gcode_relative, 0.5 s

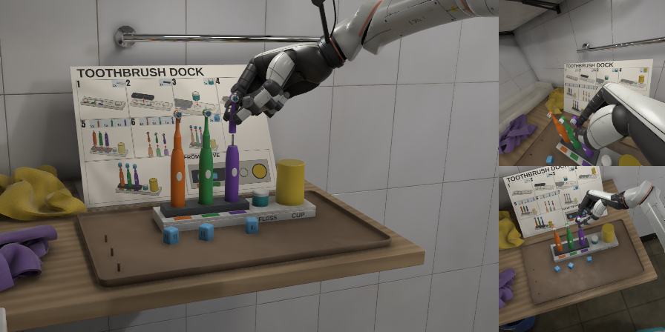R 668 49 1005, 1 73 -68, 100 -4 -3, 0, tips 21 52 176, 23 79 178, 9 63 93, -15 60 83, -31 58 75. Camera -197 671 1190, 77 -58 -26, -60 -80 3

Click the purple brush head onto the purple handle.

G91 G1 X0.1 Y-0.4 Z-5.4 A0.1 B0.1 C-0.3 S0.0
